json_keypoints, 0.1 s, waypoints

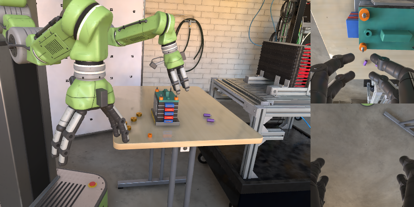R 410 -423 840, 0 0 -100, 61 79 0, 126, tips 18 -74 147, 18 74 147, -18 74 147, -18 -74 147. L 571 51 857, 34 10 -94, -30 96 0, 26, tips 19 21 146, 18 -21 146, -18 -21 146, -18 20 146. Base. Camera 606 -846 1099, -14 93 -33, 98 17 5
{"right": {"points": [410.3, -423.4, 959.8, 365.5, -481.0, 839.8, 455.2, -365.7, 839.8], "thumb": [18.4, -73.8, 146.7], "index": [18.4, 73.7, 146.7], "middle": [-18.4, 73.7, 146.7], "ring": [-18.4, -73.7, 146.7]}, "left": {"points": [530.8, 39.0, 968.9, 564.3, 73.4, 856.5, 577.9, 29.4, 856.6], "thumb": [18.9, 20.9, 146.1], "index": [18.4, -21.1, 146.1], "middle": [-18.4, -20.7, 146.5], "ring": [-18.4, 20.5, 146.2]}, "base": [0.0, 0.0, 0.000]}

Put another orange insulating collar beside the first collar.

{"right": {"points": [411.0, -422.7, 959.8, 366.4, -481.0, 840.0, 455.0, -364.8, 839.6]}, "left": {"points": [531.5, 38.9, 943.8, 565.0, 73.4, 831.4, 578.6, 29.4, 831.4], "thumb": [18.9, 20.3, 146.0], "index": [18.4, -21.2, 146.1], "middle": [-18.4, -20.8, 146.4], "ring": [-18.4, 20.0, 146.3]}, "base": [0.4, 0.2, -0.001]}
